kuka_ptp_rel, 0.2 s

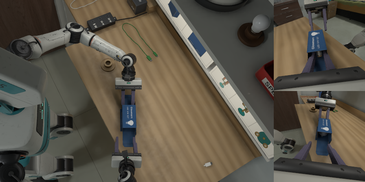R joints 67 52 -84 96 -62 46 -61, 480 -85 36, 7 76 -64, 100 -10 0, 70. L joints 54 39 -61 81 -73 67 -68, 505 74 18, -4 -75 -66, -100 6 -1, 33. Torso joints 272. Base. Camera 374 -364 1373, 13 37 -92, 99 -9 10

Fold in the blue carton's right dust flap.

R: PTP_REL {A1 0.39, A2 -2.34, A3 0.84, A4 -4.37, A5 1.32, A6 2.82, A7 -2.25}
L: GRIP(34.0)
